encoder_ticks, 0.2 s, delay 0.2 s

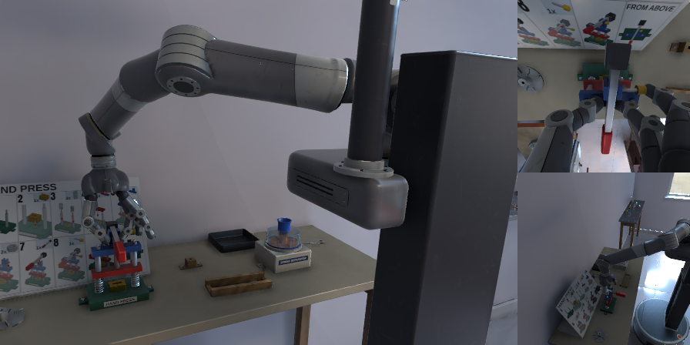R joints -76 80 -59 70 42 85 79, 502 470 170, -10 -5 -99, 1 -100 5, 15, tips 0 -13 176, 30 74 178, 0 25 180, -30 97 176. Torso joints 979. Base. Camera -539 572 558, 88 -44 -20, -43 -90 5
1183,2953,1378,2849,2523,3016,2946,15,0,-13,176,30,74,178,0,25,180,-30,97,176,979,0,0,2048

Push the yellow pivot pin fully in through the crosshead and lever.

1186,2962,1380,2819,2522,3024,2960,3,0,-13,176,30,58,179,0,15,176,-30,97,176,979,0,0,2048
